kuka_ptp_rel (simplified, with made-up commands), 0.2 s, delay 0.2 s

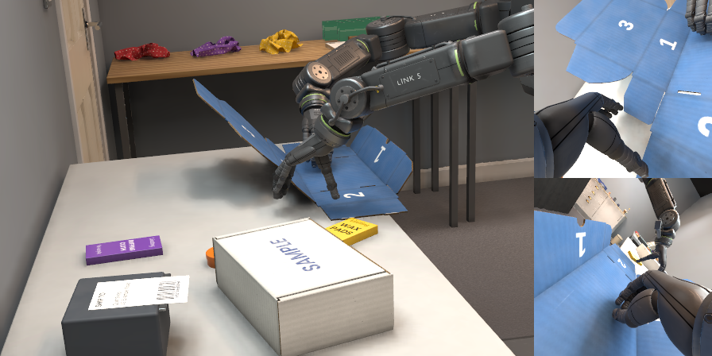R joints 80 33 -93 77 127 -44 -67, 564 -30 817, 9 24 -97, 1 97 24, 5, tips 13 31 104, 17 49 105, 3 49 105, -10 50 102, -23 51 92. L joints 99 42 -116 81 94 -35 11, 636 207 836, 0 0 -100, -88 47 0, 81, tips 13 11 103, 18 -88 105, 3 -90 105, -11 -90 102, -23 -85 87. Torso joints 613. Base. Camera 830 1513 1270, -9 -95 -29, -99 11 -7

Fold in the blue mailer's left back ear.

R: GRIP(22.9)
L: PTP_REL {A1 1.41, A2 3.71, A3 -0.33, A4 6.26, A5 -2.79, A6 0.70, A7 0.76}
